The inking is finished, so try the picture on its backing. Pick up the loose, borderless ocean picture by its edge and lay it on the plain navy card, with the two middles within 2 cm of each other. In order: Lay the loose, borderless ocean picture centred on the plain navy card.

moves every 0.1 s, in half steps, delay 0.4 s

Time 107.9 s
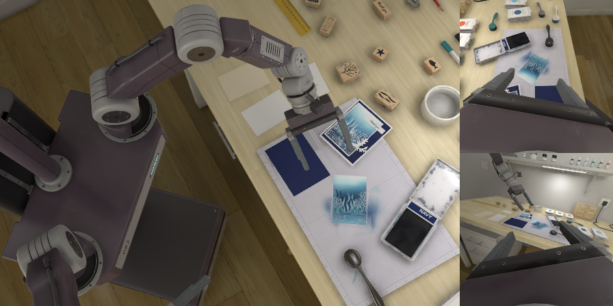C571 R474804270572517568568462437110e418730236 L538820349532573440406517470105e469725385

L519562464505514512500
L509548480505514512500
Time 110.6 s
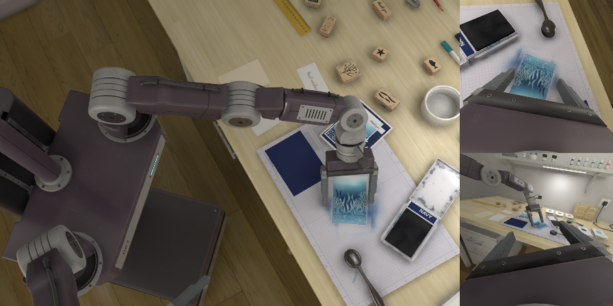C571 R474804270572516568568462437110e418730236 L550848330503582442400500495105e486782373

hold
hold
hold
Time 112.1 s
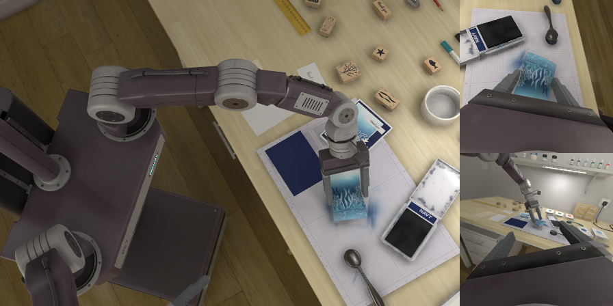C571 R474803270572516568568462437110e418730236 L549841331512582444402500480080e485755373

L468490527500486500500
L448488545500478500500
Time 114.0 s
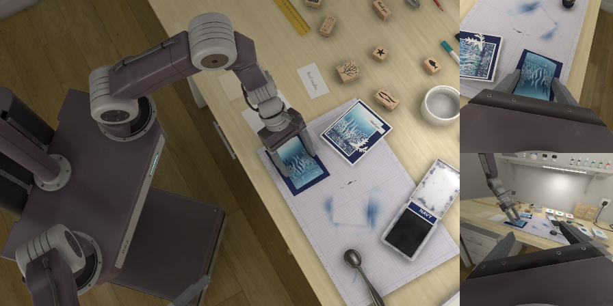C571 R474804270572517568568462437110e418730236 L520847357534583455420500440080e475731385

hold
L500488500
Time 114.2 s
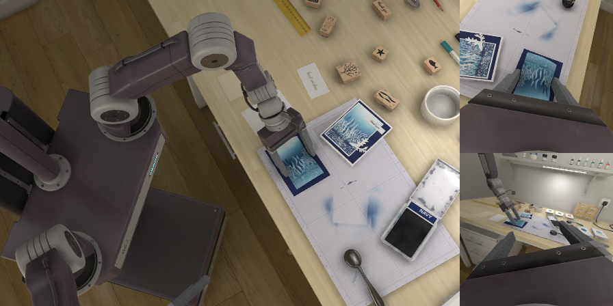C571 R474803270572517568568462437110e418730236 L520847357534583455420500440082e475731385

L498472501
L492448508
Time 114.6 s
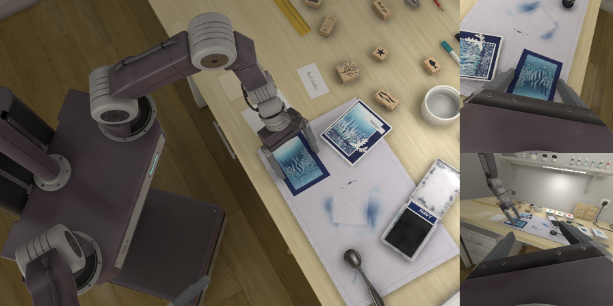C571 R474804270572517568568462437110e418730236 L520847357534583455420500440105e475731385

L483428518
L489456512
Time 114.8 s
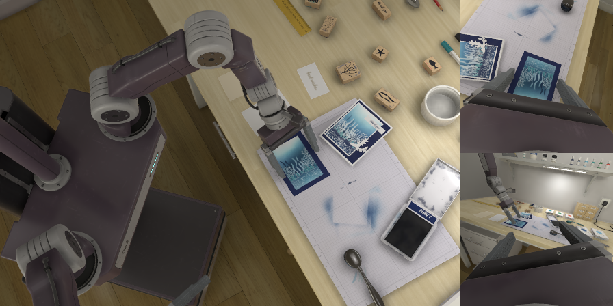C571 R474804270572517568568462437110e418730236 L520843357534583455420500440105e473729385

hold
hold
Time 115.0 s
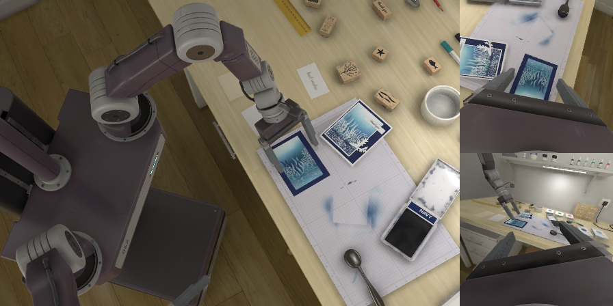C571 R474804270572516568568462437110e418730236 L518835359534583456420500440105e468723385

hold
hold
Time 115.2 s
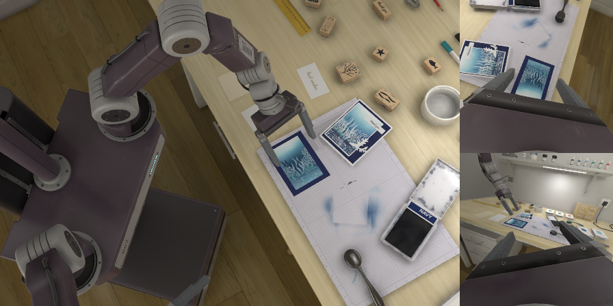C571 R474803270572516568568462437110e418730236 L517828361534583456420501440105e463717386

hold
hold
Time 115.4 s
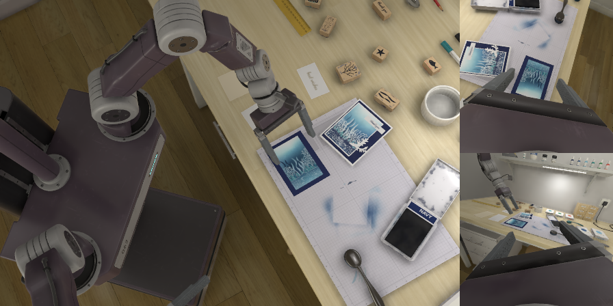C571 R474804270572517568568462437110e418730236 L517828361534583455420500440105e462716386

hold
L500498500
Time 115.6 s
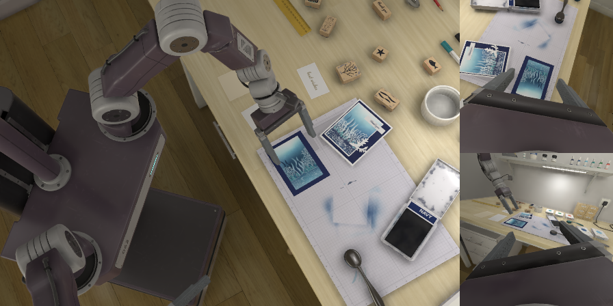C571 R475804270572517568568462437110e418730236 L517828361534583455420500440105e462716386

hold
hold
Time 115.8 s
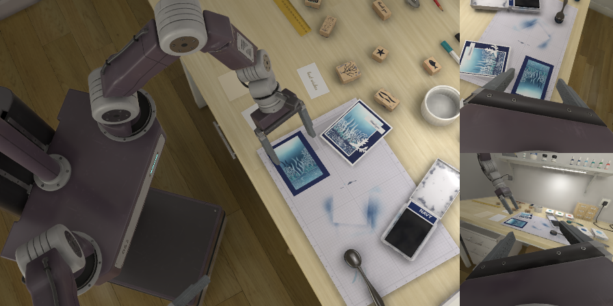C571 R474804270572517568568462437110e418730236 L517828361534583455420500440105e462716386

hold
hold
hold
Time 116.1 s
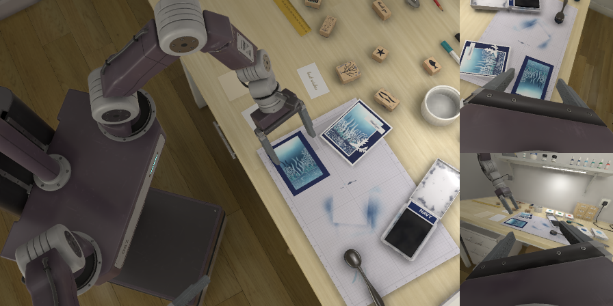C571 R474804270572517568568462437110e418730236 L517828361534583455420500440105e462716386

hold
hold
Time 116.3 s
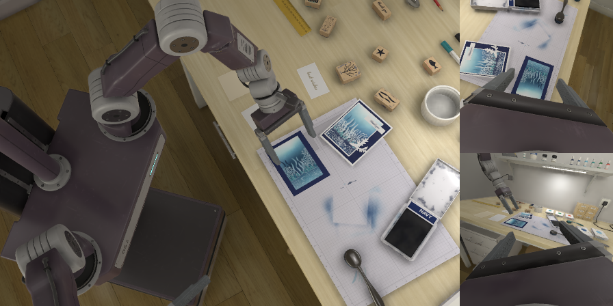C571 R474804270572517568568462437110e418730236 L517828361534583455420500440105e462716386

hold
hold
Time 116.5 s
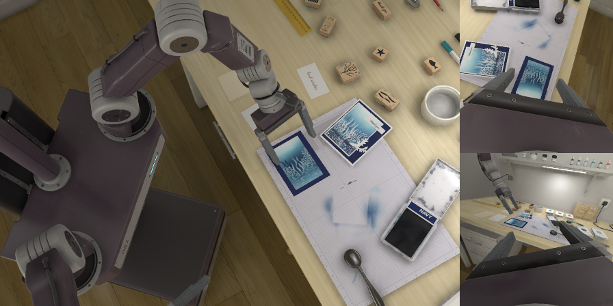C571 R474804270572517568568462437110e418730236 L517828361534583455420500440105e462716386

hold
hold
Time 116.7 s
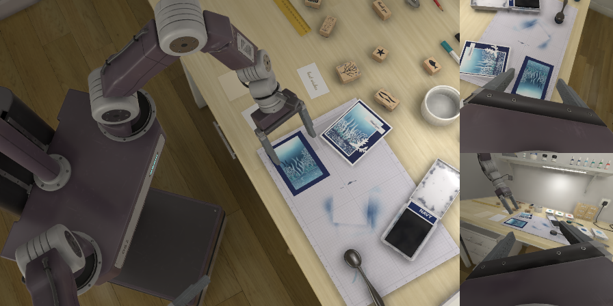C571 R474804270572517568568462437110e418730236 L517828361534583455420500440105e462716386

hold
hold
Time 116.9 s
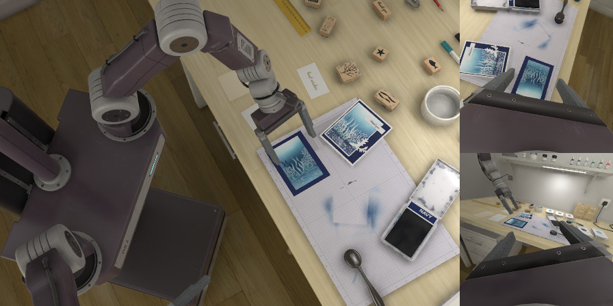C571 R474804270572517568568462437110e418730236 L517828361534583455420500440105e462716386

done
